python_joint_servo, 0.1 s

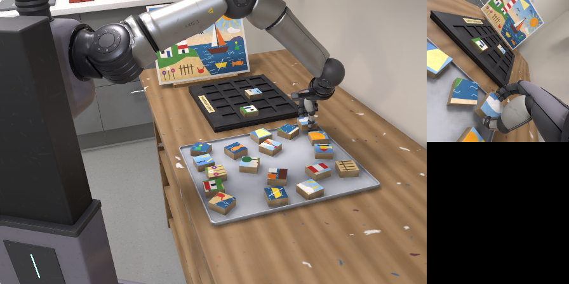R joints 129 50 -42 71 -121 57 55, 376 -544 37, 0 0 -100, 92 40 0, 38, tips 13 14 104, 20 65 105, 5 65 105, -8 34 53. Torso joints 748. Base. Camera -721 -599 610, 83 25 -51, 26 -96 -5
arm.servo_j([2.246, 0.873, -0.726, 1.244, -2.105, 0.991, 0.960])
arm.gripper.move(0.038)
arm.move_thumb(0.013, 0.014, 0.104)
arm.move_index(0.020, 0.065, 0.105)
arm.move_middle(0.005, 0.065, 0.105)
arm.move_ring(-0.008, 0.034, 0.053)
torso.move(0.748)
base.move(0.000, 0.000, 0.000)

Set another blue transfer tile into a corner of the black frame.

arm.servo_j([2.352, 0.782, -0.807, 1.349, -2.063, 0.942, 1.018])
arm.gripper.move(0.023)
arm.move_thumb(0.015, 0.042, 0.096)
arm.move_index(0.019, 0.050, 0.102)
arm.move_middle(0.004, 0.049, 0.101)
arm.move_ring(-0.008, 0.034, 0.051)
